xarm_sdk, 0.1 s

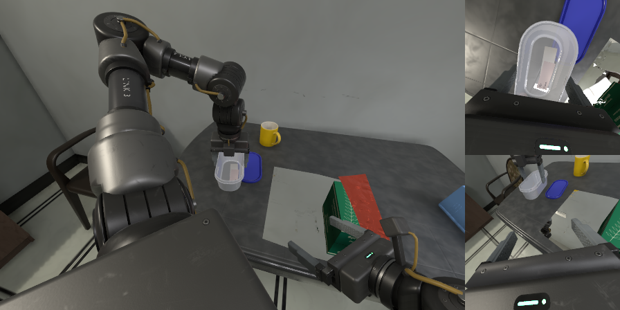R 350 178 163, 1 89 -45, 100 -1 0, 110. L 338 522 108, 8 11 -99, 83 -55 0, 91. Camera 92 75 544, 39 68 -62, 87 -49 0
right.set_servo_cartesian([350.2, 178.3, 162.7, 179.6, -63.3, 89.6])
right.set_gripper_position(849)
left.set_servo_cartesian([337.8, 522.4, 107.8, 179.7, -7.7, 56.6])
left.set_gripper_position(701)

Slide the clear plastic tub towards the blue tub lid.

right.set_servo_cartesian([344.0, 161.1, 178.8, 180.4, -61.8, 95.4])
left.set_servo_cartesian([319.0, 556.1, 94.6, 179.7, -8.2, 56.1])
left.set_gripper_position(624)
